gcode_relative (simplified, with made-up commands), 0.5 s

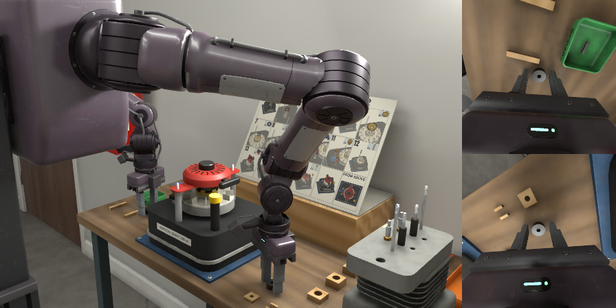R 376 -256 19, 0 0 -100, 36 93 0, 42. L 420 259 18, -1 0 -100, 99 16 -1, 40. Base. Camera -332 -818 598, 68 66 -30, 70 -72 0

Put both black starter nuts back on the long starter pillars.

T1 G91 G1 X-0.5 Y-0.3 Z-1.4 A0.0 B0.1 C0.0 S13.6
T2 G91 G1 X-0.2 Y0.3 Z-1.6 A0.0 B0.2 C0.0 S14.3
